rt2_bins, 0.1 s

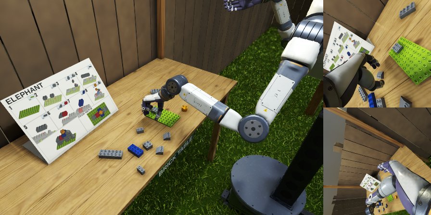R 498 -83 482, 16 98 7, 90 -12 -41, 96, tips 15 -12 123, 21 106 124, 4 106 125, -13 107 122, -28 104 102. L 509 522 80, 0 28 -96, -100 -2 -1, 46, tips 14 -17 125, 23 -77 125, 6 -77 125, -10 -39 65, -21 -39 58. Base. Camera -49 1059 735, 53 -58 -62, -73 -68 0

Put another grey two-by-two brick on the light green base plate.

0 128 128 128 128 128 128 0 128 128 128 128 128 128 128 128 128 128 128 128 128 128 128 117 143 127 128 128 123 133 128 128 128 128 128 128 128 128 128 128 127 128 128 128 128 128 128 128
